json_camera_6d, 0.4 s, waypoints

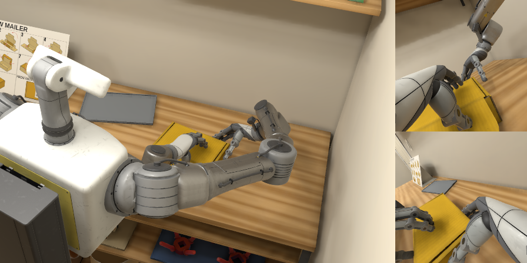R 82 56 1790, -73 66 19, -22 -50 84, 104, tips 9 -10 133, 24 113 134, 6 112 136, -11 113 131. L -1 87 1729, 35 44 83, -43 86 -28, 79, tips 11 -2 133, 25 -97 135, 7 -97 135, -11 -98 132. Base. Camera 2111, 6 -74 -67
{"right": {"position": [0.082, 0.056, 1.790], "rotation": [-0.646, -0.567, -0.511, -0.225, -0.499, 0.837], "gripper": 0.104, "thumb": [0.009, -0.010, 0.133], "index": [0.024, 0.113, 0.134], "middle": [0.006, 0.112, 0.136], "ring": [-0.011, 0.113, 0.131]}, "left": {"position": [-0.001, 0.087, 1.729], "rotation": [0.833, 0.256, -0.491, -0.428, 0.860, -0.277], "gripper": 0.079, "thumb": [0.011, -0.002, 0.133], "index": [0.025, -0.097, 0.135], "middle": [0.007, -0.097, 0.135], "ring": [-0.011, -0.098, 0.132]}, "base": [0.000, 0.000, 0.000]}

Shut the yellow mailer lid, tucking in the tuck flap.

{"right": {"position": [0.080, 0.060, 1.789], "rotation": [-0.644, -0.562, -0.519, -0.246, -0.490, 0.836], "gripper": 0.091, "thumb": [0.008, -0.010, 0.134], "index": [0.026, 0.100, 0.138], "middle": [0.006, 0.113, 0.136], "ring": [-0.011, 0.113, 0.131]}, "left": {"position": [-0.003, 0.095, 1.734], "rotation": [0.834, 0.253, -0.491, -0.445, 0.833, -0.327], "gripper": 0.061, "thumb": [0.013, -0.016, 0.135], "index": [0.025, -0.100, 0.135], "middle": [0.007, -0.099, 0.135], "ring": [-0.011, -0.100, 0.132]}, "base": [0.000, 0.000, 0.000]}
